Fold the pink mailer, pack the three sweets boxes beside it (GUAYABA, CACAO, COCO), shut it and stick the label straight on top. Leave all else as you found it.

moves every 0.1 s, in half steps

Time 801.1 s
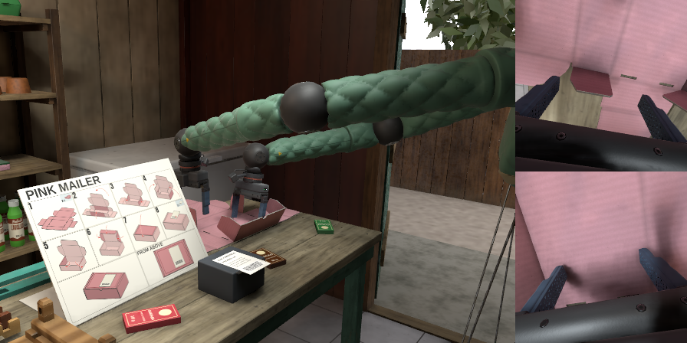C513 R495631626488598484421500561099e621558671 L452617607504600497577495437108e528525517

L511534496
L514516492
L514500488498500500500
L512490490496500497500
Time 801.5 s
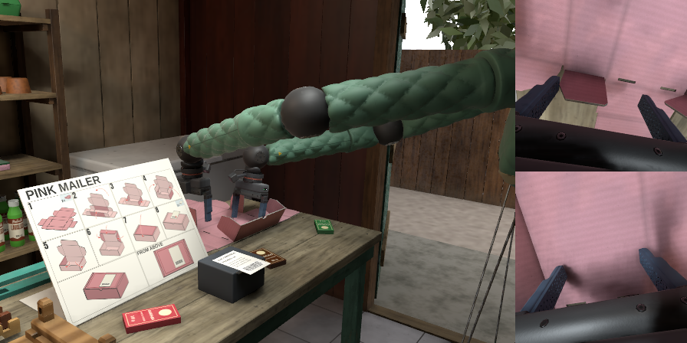C513 R495631626488598484421500561099e621558671 L454621605504600496577494437109e529527515

L516480489495500495500e496486501
L521474485493500493500
L524472480494500491500
L529478477494500491500
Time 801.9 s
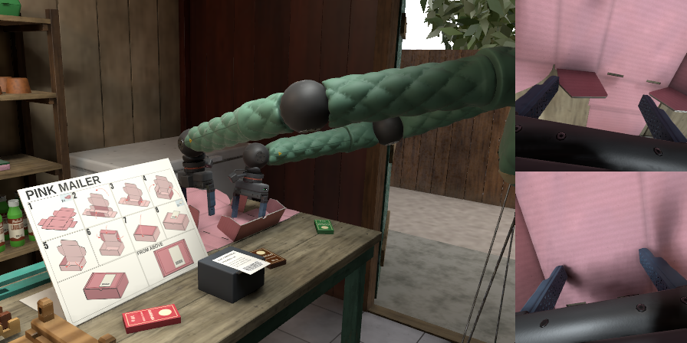C513 R495631626488598484421500561099e621558671 L457616603508599493577490437110e528523513

L531486473497500495500
L533494473502500502500
L533500471504500503500
L535504472502500502500
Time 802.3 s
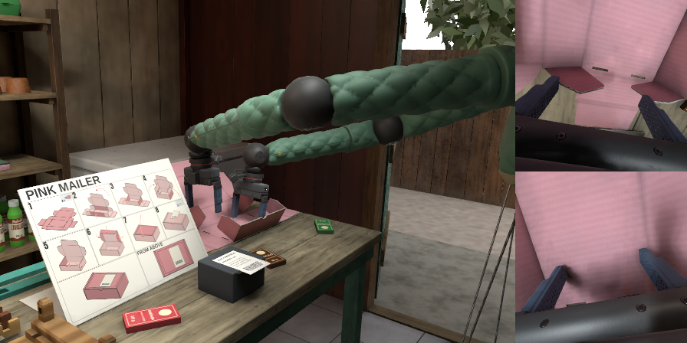C513 R495631626488598484421500561099e621558671 L463612598506600495577492437109e528521502

L535506474e502494468
L535510474495500495500e502494480
L533512473494500491500
L533516475494500491500
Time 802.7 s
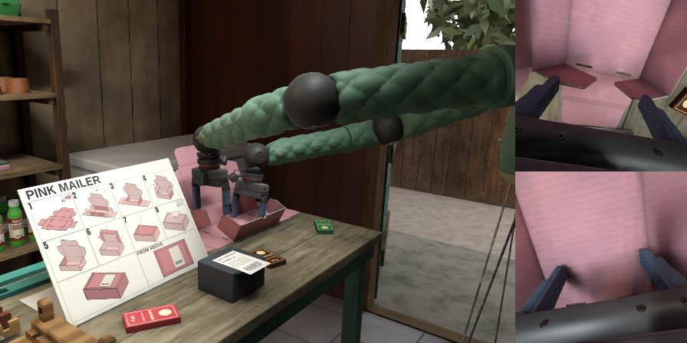C513 R495631626488598484421500561099e621558671 L469612594506600495577492437108e529519494

L521520483500500498500
R504534499 L512526492505500507487
R504498499 L505526497505500507500
R505456497498504500484 L502528500500500500472
